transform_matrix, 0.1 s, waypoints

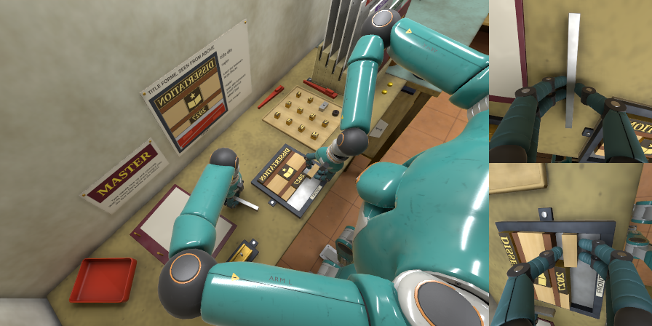R 324 -71 31, 28 -2 -96, -96 0 -28, 24, tips 0 -20 145, 12 20 147, -12 20 147. L 480 179 21, 0 0 -100, 21 -98 0, 9, tips 0 13 146, 12 -12 147, -12 -12 147. Base. Camera 214 351 740, 39 -35 -85, -76 -64 -8
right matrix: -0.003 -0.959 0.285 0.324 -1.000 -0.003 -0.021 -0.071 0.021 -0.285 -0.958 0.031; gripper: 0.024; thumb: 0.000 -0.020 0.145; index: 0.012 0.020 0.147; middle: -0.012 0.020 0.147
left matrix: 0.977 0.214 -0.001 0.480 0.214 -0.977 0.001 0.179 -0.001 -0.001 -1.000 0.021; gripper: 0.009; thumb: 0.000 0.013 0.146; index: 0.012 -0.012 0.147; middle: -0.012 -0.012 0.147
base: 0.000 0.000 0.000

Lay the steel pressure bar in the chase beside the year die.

right matrix: -0.002 -0.960 0.281 0.325 -1.000 -0.004 -0.021 -0.071 0.021 -0.281 -0.959 0.032; gripper: 0.025; thumb: 0.000 -0.021 0.146; index: 0.012 0.021 0.146; middle: -0.012 0.022 0.147
left matrix: 0.977 0.214 0.000 0.480 0.214 -0.977 0.001 0.179 0.000 -0.001 -1.000 0.022; gripper: 0.000; thumb: 0.000 -0.011 0.132; index: 0.012 0.006 0.138; middle: -0.012 0.006 0.139
